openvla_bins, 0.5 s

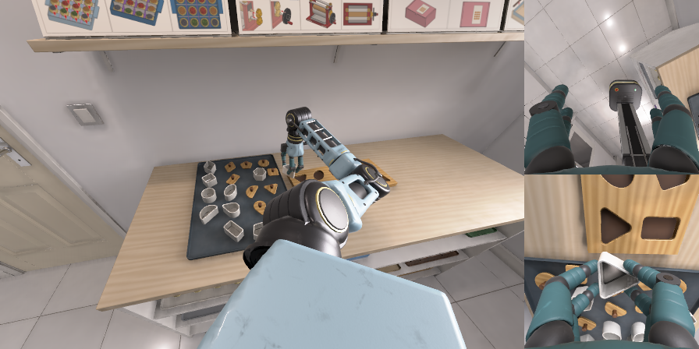R 122 -30 749, -2 75 66, 29 64 -71, 29, tips 19 -23 131, 19 23 131, -19 23 131, -19 -23 130. L -528 263 107, 0 74 67, 34 -63 70, 112, tips 19 66 131, 19 -66 131, -19 -66 131, -19 66 131. Base. Head -70 42. Camera 579, 0 -74 -67

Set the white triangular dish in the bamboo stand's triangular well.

149 122 140 128 128 128 33 128 128 128 128 128 128 128 128 128 128 128 128 128 128 128 128 128 128 255 128 128 128 128 128 128 128 128 128 128 128 128 128 128 128 128 128
